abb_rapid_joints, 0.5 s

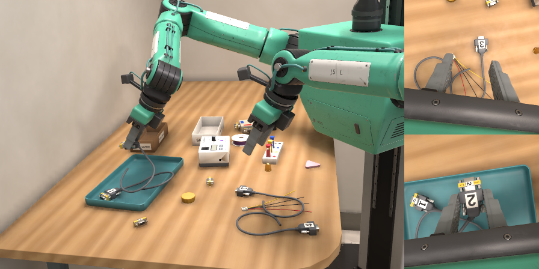R joints 115 35 -118 105 76 -85 114, 646 -235 111, 38 -38 -84, -71 -70 -1, 32. L joints 113 45 -99 130 97 -60 23, 457 71 154, 21 -41 -89, -89 -45 0, 50. Torso joints 471. Base. Camera 1000 885 557, -42 -83 -36, -88 47 -7
T_ROB_R: MoveAbsJ [115.4,34.7,-117.6,104.7,76.4,-84.8,113.8], vmax, fine, tool0;
T_ROB_R: g_MoveTo 31.9;
T_ROB_L: MoveAbsJ [113.0,45.4,-99.2,130.0,96.6,-59.6,22.6], vmax, fine, tool0;
T_ROB_L: g_MoveTo 50.0;
Set_torso [471.3];
Set_base [0.0,0.0,0.0];

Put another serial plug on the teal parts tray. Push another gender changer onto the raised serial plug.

T_ROB_R: MoveAbsJ [112.7,33.8,-119.6,104.3,74.2,-83.2,117.2], vmax, fine, tool0;
T_ROB_R: g_MoveTo 22.4;
Set_base [0.1,0.0,0.0];
